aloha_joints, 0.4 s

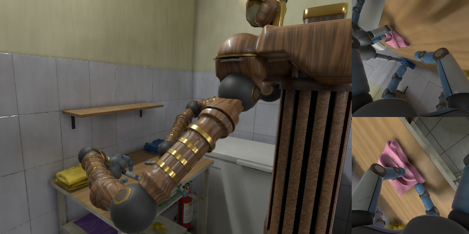R joints 3 74 -114 103 54 -103 21, 539 38 38, 38 -43 -82, 13 90 -41, 41, tips 0 -31 179, 146 0 158, 0 30 178, -146 0 158. L joints 79 55 -95 102 101 -67 -72, 619 237 120, 11 -79 -61, 0 61 -79, 35, tips 0 27 179, 146 0 158, 0 -27 178, -146 0 157. Torso joints 384. Base. Camera -132 897 592, 56 -81 -17, -82 -58 3
[1.377, 0.952, -1.654, 1.773, 1.768, -1.178, -1.264, 0.18, 0.000, 0.027, 0.179, 0.146, 0.000, 0.158, 0.000, -0.027, 0.178, -0.146, 0.000, 0.157, 0.046, 1.290, -1.995, 1.792, 0.939, -1.798, 0.367, 0.21, 0.000, -0.031, 0.179, 0.146, 0.000, 0.158, 0.000, 0.030, 0.178, -0.146, 0.000, 0.158, 0.384, 0.000, 0.000, 0.000]

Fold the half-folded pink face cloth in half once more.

[1.377, 0.952, -1.654, 1.773, 1.768, -1.178, -1.265, 0.18, 0.000, 0.027, 0.179, 0.146, 0.000, 0.157, 0.000, -0.027, 0.178, -0.147, 0.000, 0.157, 0.037, 1.290, -1.989, 1.785, 0.942, -1.802, 0.365, 0.21, 0.000, -0.030, 0.179, 0.146, 0.000, 0.157, 0.000, 0.030, 0.179, -0.146, 0.000, 0.158, 0.384, 0.000, 0.000, 0.000]
